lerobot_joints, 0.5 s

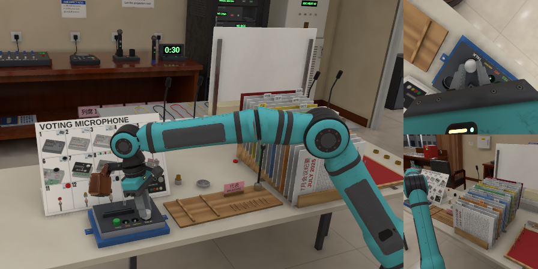R joints -82 31 71 3 92 13, 171 833 70, -9 -24 -97, -93 36 0, 26. Base. Camera -878 801 737, 92 -11 -37, -9 -99 7
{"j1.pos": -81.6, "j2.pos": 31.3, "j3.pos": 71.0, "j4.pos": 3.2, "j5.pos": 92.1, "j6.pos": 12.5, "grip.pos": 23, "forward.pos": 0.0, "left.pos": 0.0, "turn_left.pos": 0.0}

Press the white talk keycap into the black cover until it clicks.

{"j1.pos": -81.6, "j2.pos": 31.4, "j3.pos": 72.1, "j4.pos": 3.1, "j5.pos": 90.9, "j6.pos": 12.5, "grip.pos": 14, "forward.pos": -0.1, "left.pos": 0.1, "turn_left.pos": 0.0}
